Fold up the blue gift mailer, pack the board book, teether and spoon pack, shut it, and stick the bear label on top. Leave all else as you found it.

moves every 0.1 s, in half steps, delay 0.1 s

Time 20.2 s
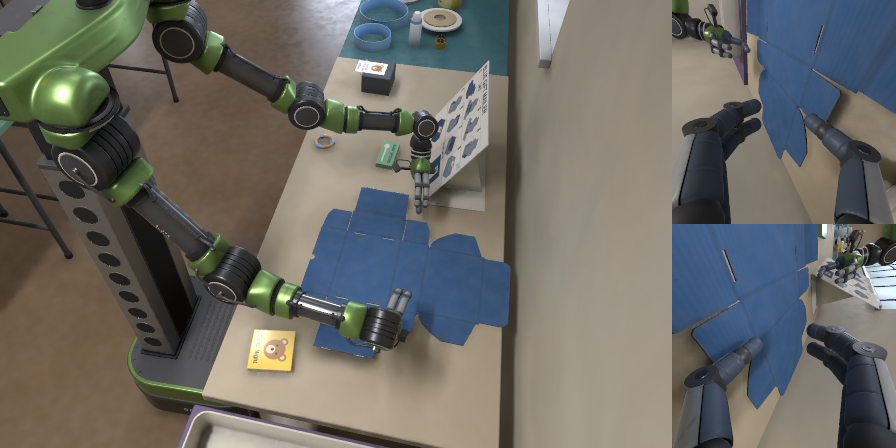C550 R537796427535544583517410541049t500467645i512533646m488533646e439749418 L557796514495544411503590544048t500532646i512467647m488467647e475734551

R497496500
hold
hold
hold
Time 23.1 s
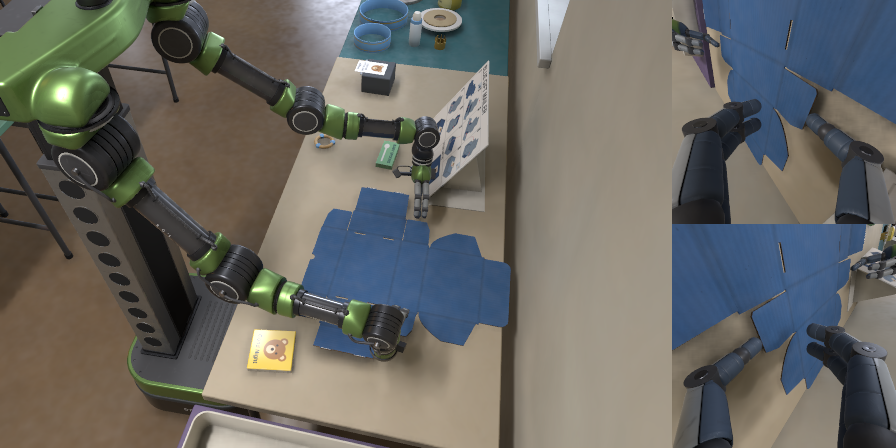C550 R535805419531564570526423559049t500466645i512533646m488533646e440748418 L557804513495564424504577564050t500534645i512467647m488467647e475734546

R501502514 L491502486
R501498514 L491498486
R500498513 L493498488497500500500
R500496510503500497500 L495496491
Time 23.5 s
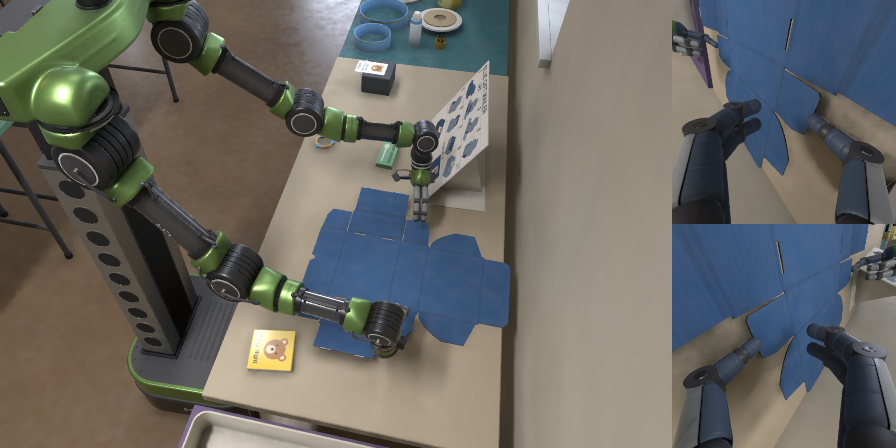C550 R535805421531564570526424559050t500465645i512533646m488533646e440748419 L557805511495565424504576565051t500535645i512467647m488467647e474735545

R499496508505500496500 L495496494493500501500
R498492507509500495500 L495492497491500502500
R498488504513500494500 L495488497486500501500t500496500
R497484503518500493500t500505500 L496484498481500502500
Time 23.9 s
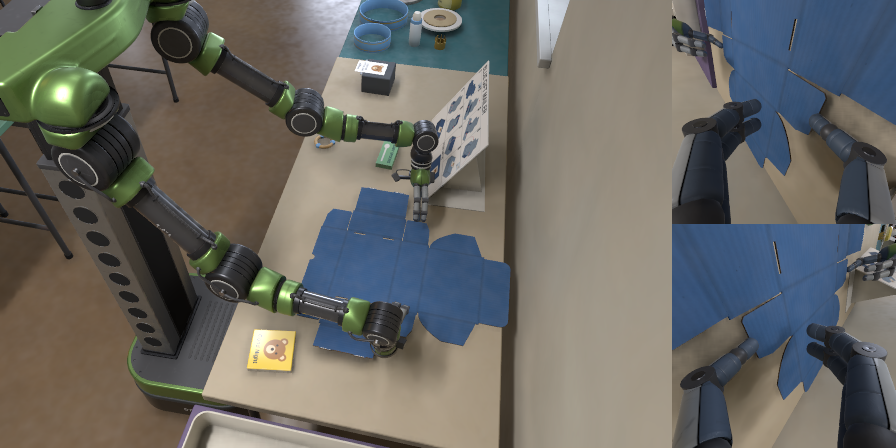C550 R535805421532563571525422558053t500463645i512533646m488533646e440748419 L557804511495563422504578563053t500537645i512467647m488467647e474735545

R497480503519500492500 L494482499478500502500t500495500
R497474505519500492500t500507500 L495478497478500502500t500494500
R499468511517500492500 L492474491483500501500t500493500
R502462519t500507500 L491466482
